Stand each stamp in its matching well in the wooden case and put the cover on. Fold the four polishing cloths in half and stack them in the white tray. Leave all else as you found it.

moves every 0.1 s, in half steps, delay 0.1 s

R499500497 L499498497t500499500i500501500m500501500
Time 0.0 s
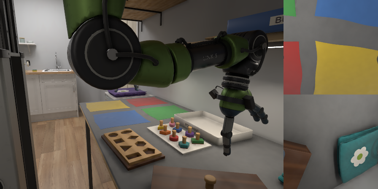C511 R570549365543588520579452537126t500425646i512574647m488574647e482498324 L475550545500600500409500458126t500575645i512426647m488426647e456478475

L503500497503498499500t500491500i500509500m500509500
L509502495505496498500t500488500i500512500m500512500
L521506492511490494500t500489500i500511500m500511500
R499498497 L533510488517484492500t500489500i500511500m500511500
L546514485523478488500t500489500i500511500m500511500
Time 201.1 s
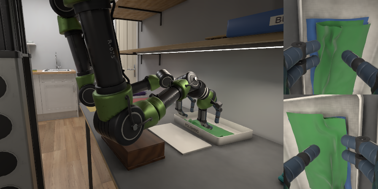C511 R576566434532594512413535465032t500475646i512524647m488524646e485538360 L560566474532594513587465535032t500525646i512476647m488476646e444538448

R494474498488500528500 L494474498488500528500t500509500
R498476499488500528500m500505500 L498478499487500529500
R503482499488500528500 L503480499490500528500i500498500
R506486501489500526500 L504484500492500525500
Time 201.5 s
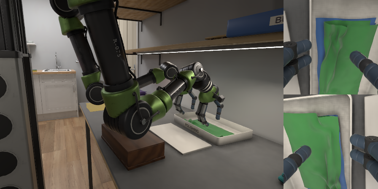C511 R575562433518598507409519463055t500463646i512535647m488535646e492536365 L559562473517598507591481537054t500536646i512465647m488465647e453536450

R506488502491500520500 L506488501491502520500
R506490502494500515500 L506492502494500515500
R502494501496500509500 L502494501496500509500
L500496500
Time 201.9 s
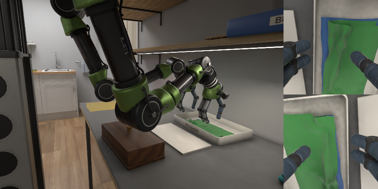C511 R576561434507600502407507463055t500463646i512535647m488535646e496534369 L560561473507600503593493537054t500536646i512465647m488465646e459533451

L498498499
hold
hold
B500501500
B499506500
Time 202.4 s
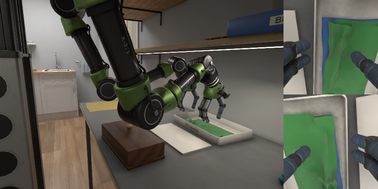C511 R576561434505600501407505463055t500463646i512535647m488535646e497533370 L560560474505600502593495537054t500536646i512465647m488465646e460533451

B498513500
B497521500
B495528500
B494535500
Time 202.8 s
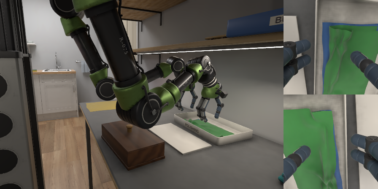C511 R573561438505600502407505463055t500463646i512535647m488535646e493533376 L557560478505600502593495537054t500536646i512465647m488465646e456533458

B493541500
B493546500
B492552500
B491557500
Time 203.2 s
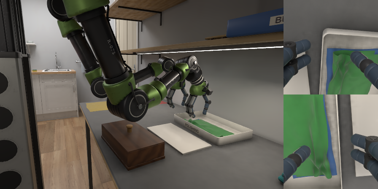C511 R563561453505600501407505463055t500463646i512535647m488535646e482533392 L547560493505600502593495537054t500536646i512465647m488465646e445533473

B490562501
B489566501
B489569500
B489572500
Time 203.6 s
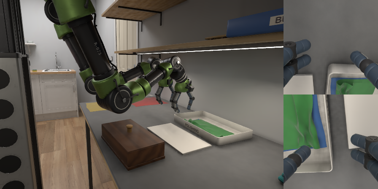C511 R548561475505600501407505463055t500463646i512535647m488535646e467533414 L532560515505600502593495537054t500536646i512465647m488465646e430533495

B488574500
B488576501
B488576500
B488576500
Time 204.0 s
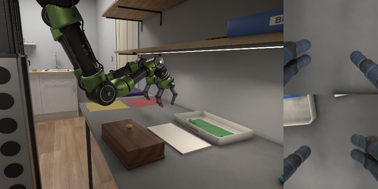C511 R531561501505600501407505462055t500463646i512535647m488535646e450533440 L514560540505600502593495537054t500536646i512465647m488465646e412533521

B487575500
B488574501
B488572501
B489569500
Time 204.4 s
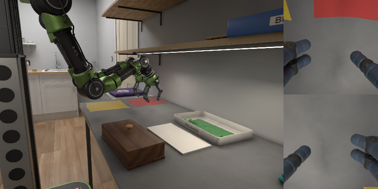C511 R513560526505600501407505462055t500463646i512535647m488535646e432533466 L497560566505600502593495538054t500536646i512465647m488465646e395533547

B489566500
B490562500
B491557500
B492552500
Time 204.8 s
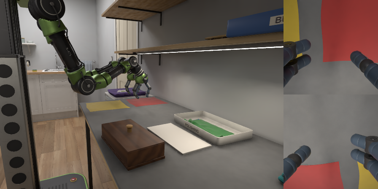C511 R498561549505600501407505462055t500463646i512535647m488535646e418533487 L481561589505600502593495538054t500536646i512465647m488465646e380533568

B493546501
B494540501
B495534500
B495527500
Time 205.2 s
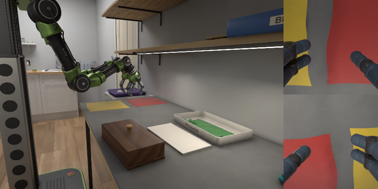C511 R488561563505600501408505462055t500463646i512535647m488535646e410533499 L472561603505600502592495538054t500536646i512465647m488465646e372533580

B496520500
B498513500
hold
hold
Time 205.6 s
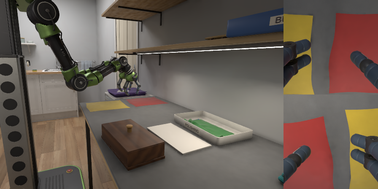C511 R483560571505600501408505462055t500463646i512535647m488535646e404533506 L466560610505600502592494538054t500536646i512465647m488465646e367533587

hold
hold
hold
hold
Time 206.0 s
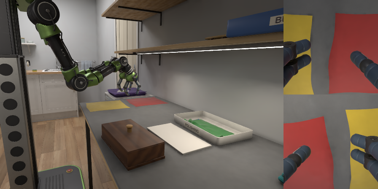C511 R483561570505600501407505462055t500463646i512535647m488535646e404533506 L467561610505600502592495538054t500536646i512465647m488465646e367533587

hold
hold
hold
hold
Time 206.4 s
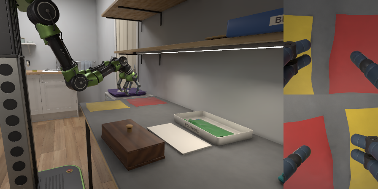C511 R483561570505600501408505462055t500463646i512535647m488535646e404533506 L467560610505600502592495538054t500536646i512465647m488465646e367533587

R489500495t500502500i500499500m500499500 L489500495t500498500i500502500m500501500
R478500491t500507499i500495500m500495500 L478500491t500494499i500505500m500504500
R461504484499500502500t500503500i500498500m500498500 L461504485499500502500t500497499i500502500m500502500
R447506477t500508498i500493499m500493499 L446506479t500500499m500501500
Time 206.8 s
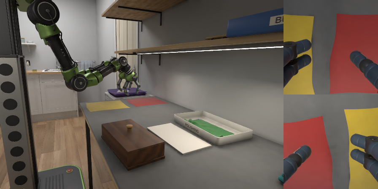C511 R481561570505600501408505462050t500467645i512533647m488533646e403534505 L465561609505600502592495538049t500533645i512467647m488467647e364534587

R436508473498500504500t500498500i500501500m500501500 L433508474498500504500t500502500i500499500
R428508469 L426508471
R424508470498498504500 L422508469498500504500
R423510467 L422510469498498504500
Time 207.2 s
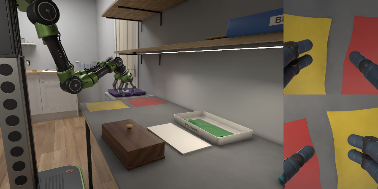C511 R473562566504600501407504462047t500468645i512532646m488532646e397536501 L456562606504600502593496538050t500534645i512467647m488467647e357536585

R423510467500498504500 L422510469498498504500
R421510466500500504500 L422510469498498506500
R423510467498500504500 L422510469
R423512467498500504500 L422512469498500506500
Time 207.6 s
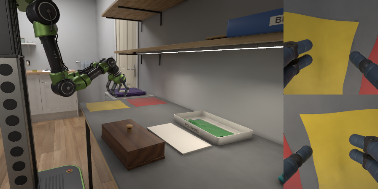C511 R458564560502600501408502462051t500466645i512533647m488533646e387539491 L442564600502600501592498539050t500534645i512467647m488467647e343539582

R426520469498500506500 L424520470
R430530470 L429530472498500504500
R445548477 L444548478
R460560483 L460562483
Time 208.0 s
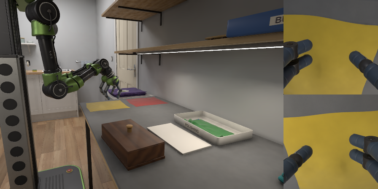C511 R447568555499600500408499462051t500466645i512533647m488533646e380540483 L430567596500600500592500539050t500534645i512467647m488467647e331540581

R476564490 L476566490
R487560495 L487560495
R494546498 L494546498
R496532498 L496532498
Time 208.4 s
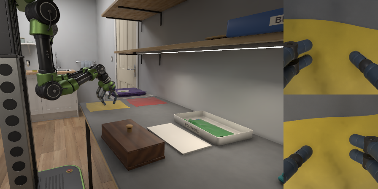C511 R443578553499600500408499462051t500466645i512533647m488533646e377540479 L426578594499600500592501539050t500534645i512467647m488467647e326540580

R496518498
hold
hold
L498500499
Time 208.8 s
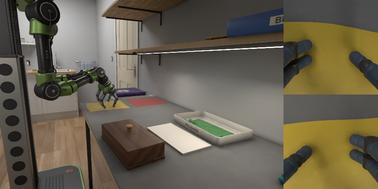C511 R442581553499600500408499462051t500466645i512533647m488533646e376540478 L425581594499600500592501539050t500534645i512467647m488467647e325540580

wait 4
R498500499 L498500499
R500502500 L498502499
R498504499 L498506499
R498506499 L498506499
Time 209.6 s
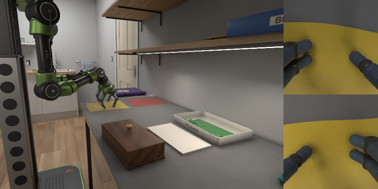C511 R442581553499600500408499462051t500466645i512533647m488533646e376540479 L425581594499600500592501539050t500534645i512467647m488467647e325540580

R498506499 L498506499
R498506499 L498506499
R498506499
Rt500499501
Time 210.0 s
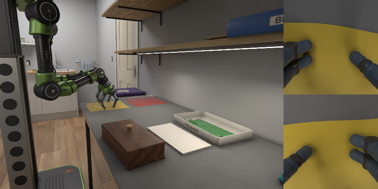C511 R442582553499600500408499462051t500466645i512533646m488533646e376540478 L425582594499600500592501539050t500534645i512467646m488467646e325540580

L500506500m500499500
hold
Li500499500
Lt500501501
hold
Lm500499501
Rt500505500i500495500m500495500 Lt500495500i500505500m500504500
R498504499 L498504499m500505500
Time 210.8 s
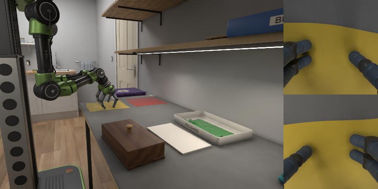C511 R442582553500600500408500462050t500466646i512533646m488533646e376540478 L425582594500600500592500539050t500533646i512466646m488466646e325540580

hold
Rt500505500i500495500m500495500 Lt500495500i500505500m500505500
Rt500505500i500495500m500495500 Lt500495500m500505500
R497502497t500505500i500495500m500495500 Lt500495500i500505500m500505500
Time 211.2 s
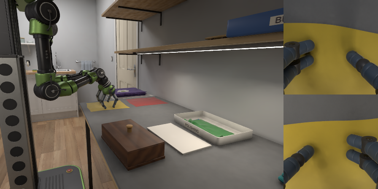C511 R443582554500600500408500462042t500469646i512528647m488527646e376540478 L426582594500600500592501539041t500529645i512471646m488470646e325540580

Rt500505500i500495500m500495500 L496502498t500495500i500504500m500505500
R497504497t500500499i500495500m500495500 Lt500495500i500505500m500505500
Rt500499500i500495500m500495500 L496504498t500495500m500505500
Ri500495500m500495500 Lt500495500i500504500m500505500
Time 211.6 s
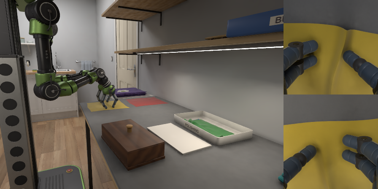C511 R443582553499600500408500462035t500471645i512524646m488521646e376540478 L426582594500600500592501539032t500525646i512476646m488475646e325540580

Ri500495500m500495500 Lt500495500i500504500m500505500
R498502499i500495500m500495500 Lt500495500i500504500m500505500
Ri500495500m500495500 L498504499t500495500i500504500m500505500
Ri500495500m500495500 Lt500495500i500504500m500505500
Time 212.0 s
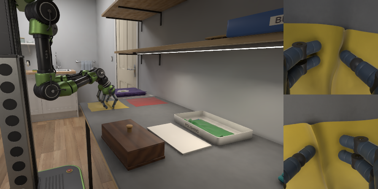C511 R442582553499600500408499462030t500470645i512519647m488516646e376540478 L425582594500600500592500539024t500520646i512480646m488479647e325540580

R498504499i500495500m500495500 Lt500495500i500504500m500505500
Ri500495500m500495500 Lt500495500i500504500m500505500
Ri500495500m500495500 Lt500495500i500504500m500505500
R499502497i500494500m500495500 Lt500494500i500504500m500505500
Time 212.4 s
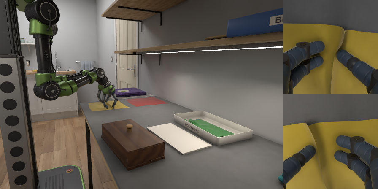C511 R442582553499600500408499462026t500470645i512515647m488510647e376540478 L426582594500600500592500539015t500516646i512484646m488484647e325540580

Ri500494500m500495500 Lt500494500i500505500m500506500
Ri500494500m500495500 L498504499t500494500m500506500
R500504500i500494500m500495500 Lt500494499i500505500m500506499
Ri500494500m500495500 L498504499t500494499i500505500m500502499
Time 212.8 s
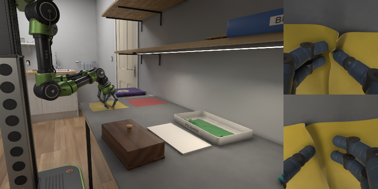C511 R442582553499600500408499462021t500470646i512510647m488506647e376540478 L425582594499600500592501539007t500511646i512488646m488486647e325540580

Ri500494500m500495500 Lt500494499i500505500
R500502500t500504499i500496498m500497498 Lt500494500i500505500
Rt500515496i500489495m500491495 Lt500494500i500506500
Rt500524492i500483491m500485491 Lt500495498i500504498m500503499
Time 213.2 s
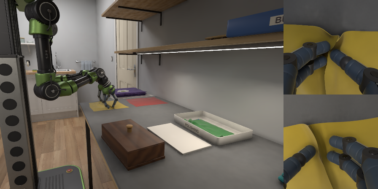C511 R442582553499600500408499462011t500474645i512504646m488499645e376540479 L426582594499600500592501539001t500507647i512491648m488487647e325540580

R498502499t500523491i500484491m500485491 Lt500486492i500512495m500512496
R498502499t500516494i500487494m500487494 L496504498t500478486i500519490m500519492
Rm500489495 Lt500476485i500520490m500520491
R499504497i500492497
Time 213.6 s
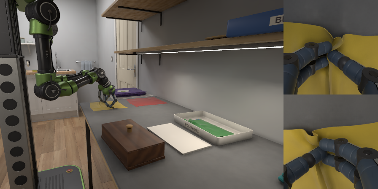C511 R442582553499600500408499462000t500487641i512493641m488493642e376540478 L425582594499600500592501539000t500504644i512494646m488491646e325540580

Rt500513495i500492496
Ri500491496 L498504499m500517492
hold
hold
Rt500513495i500490495 Lt500478487
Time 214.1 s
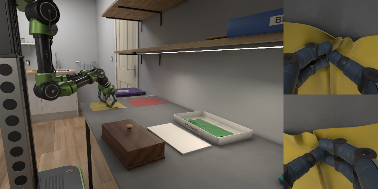C511 R442582553499600500408499461000t500487642i512492643m488493643e376540478 L425582594499600500592501539000t500504644i512494646m488491646e325540580

Rt500514494
R498504499
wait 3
R499500497 L497502501
R499498497 L497500501
R499492497500500500500 L498494499
R498486499 L498490499
R498482499501500498500 L498484499501500498500
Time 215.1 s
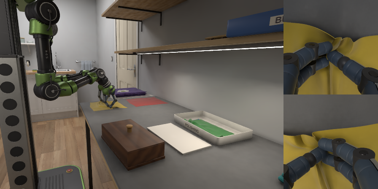C511 R442582553499600500408499461000t500487642i512492643m488493643e376540478 L425581594499600500592501539000t500503644i512494646m488492645e325540580

R498478499 L498480499
R498478499 L496478498502500496500
R498478499501500498500 L498478499
R500478500502500496500 L498480499
